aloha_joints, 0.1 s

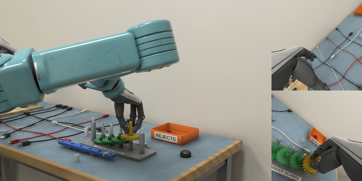R joints 121 47 -114 124 53 -75 97, 532 -198 78, 7 -1 -100, 98 -20 7, 5, tips 15 36 124, 24 54 125, 7 58 125. L joints 79 63 -33 129 72 -105 51, 460 293 206, 0 0 -100, -100 0 0, 96, tips 15 12 123, 21 -106 124, 4 -106 125. Torso joints 224. Base. Camera -269 -860 375, 77 61 -17, 62 -78 -1
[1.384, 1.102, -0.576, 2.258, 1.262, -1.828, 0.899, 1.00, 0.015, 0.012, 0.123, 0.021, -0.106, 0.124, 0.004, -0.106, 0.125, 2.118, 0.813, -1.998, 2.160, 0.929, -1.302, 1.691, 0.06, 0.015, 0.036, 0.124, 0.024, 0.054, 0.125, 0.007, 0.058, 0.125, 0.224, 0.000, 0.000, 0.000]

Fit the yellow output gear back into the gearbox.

[1.384, 1.103, -0.576, 2.257, 1.262, -1.828, 0.898, 1.00, 0.015, 0.012, 0.123, 0.021, -0.106, 0.124, 0.004, -0.106, 0.125, 2.113, 0.880, -2.006, 2.170, 0.910, -1.170, 1.520, 0.00, 0.016, 0.047, 0.120, 0.023, 0.049, 0.123, 0.006, 0.052, 0.123, 0.224, 0.000, 0.000, 0.000]
